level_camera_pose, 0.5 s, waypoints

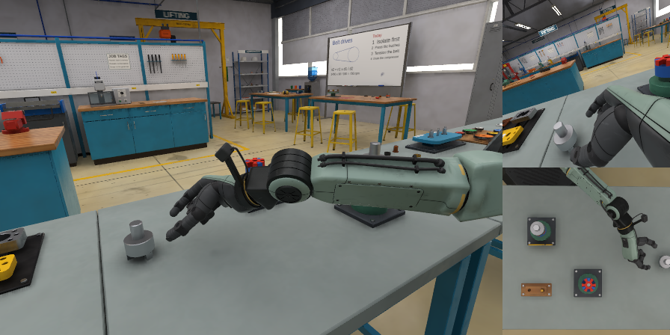R -162 269 492, -80 58 -17, -21 0 98, 47, tips 19 11 149, 20 101 150, 8 52 90, -13 48 80. Camera 336, -1 31 95, 100 4 0
R459567373420558483479500598047t500500500i500500500m500500500r500500500

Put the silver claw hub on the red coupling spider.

R449571371420558483479500598038t501503500i500497500m499500500r500500501
